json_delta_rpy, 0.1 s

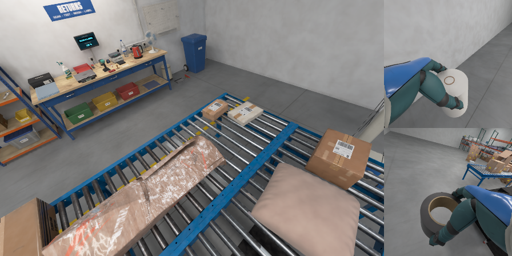R 562 -243 1246, 29 31 -91, 74 -67 0, 96, tips 16 -14 121, 21 111 120, 4 107 125. L 522 420 1321, 51 -15 -85, -40 -91 -8, 88, tips 15 0 125, 21 -107 123, 4 -98 125. Base. Camera -310 -2090 2012, -60 40 -69, 63 77 -10

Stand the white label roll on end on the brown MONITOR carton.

{"right": {"grip": 0.98}, "left": {"grip": 0.76}, "base": {"forward": 13.9, "left": 0.2, "turn_left": -0.6}}
